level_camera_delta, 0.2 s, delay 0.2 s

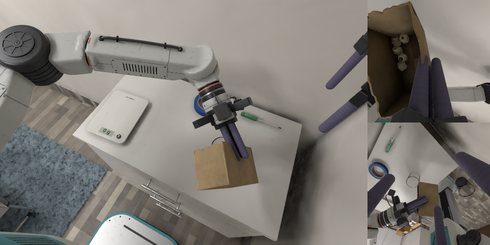R 311 312 214, 0 100 0, 89 0 -45, 116. L 137 458 180, 40 44 -80, 73 -68 -1, 9. Camera 682, 0 86 52, 100 0 0

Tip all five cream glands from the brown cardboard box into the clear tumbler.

R500500500500500500500 L501502510490497499492
